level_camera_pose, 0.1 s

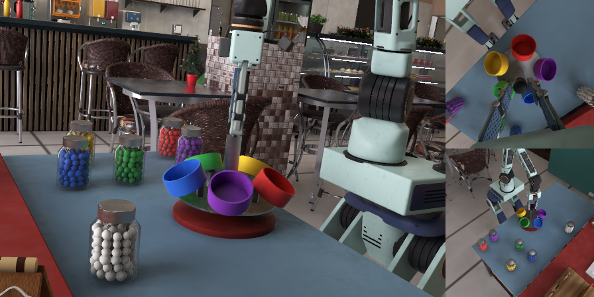R 47 173 994, 0 100 0, 7 0 -100, 43. Base. Camera 383, 3 23 97, 99 -11 0
R512543499500600500507500400043 B500500500

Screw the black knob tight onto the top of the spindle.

R512543498500600500519500402043
